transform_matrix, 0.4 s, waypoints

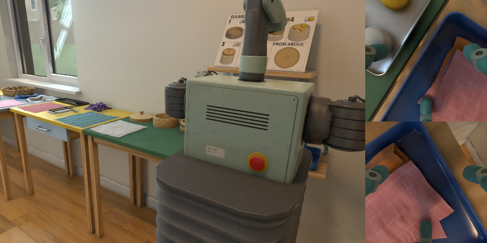R 630 -126 46, 42 -14 -90, -82 -50 -30, 100, tips 0 -58 147, 50 29 147, -51 29 146. L 637 142 45, 41 20 -89, 83 -48 27, 100, tips 0 58 147, 50 -29 147, -50 -29 147. Base. Camera -596 -187 484, 82 50 -28, 53 -85 3
right matrix: 0.403 -0.815 0.416 0.630 -0.858 -0.495 -0.139 -0.126 0.319 -0.300 -0.899 0.046; gripper: 0.100; thumb: 0.000 -0.058 0.147; index: 0.050 0.029 0.147; middle: -0.051 0.029 0.146
left matrix: 0.376 0.832 0.408 0.637 0.850 -0.485 0.204 0.142 0.368 0.270 -0.890 0.045; gripper: 0.100; thumb: 0.000 0.058 0.147; index: 0.050 -0.029 0.147; middle: -0.050 -0.029 0.147
base: 0.000 0.000 0.000

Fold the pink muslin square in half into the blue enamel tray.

right matrix: 0.404 -0.815 0.415 0.629 -0.857 -0.496 -0.139 -0.126 0.318 -0.299 -0.899 0.052; gripper: 0.101
left matrix: 0.375 0.831 0.412 0.635 0.848 -0.487 0.209 0.141 0.374 0.271 -0.887 0.052; gripper: 0.106; index: 0.051 -0.029 0.147; middle: -0.056 -0.033 0.147
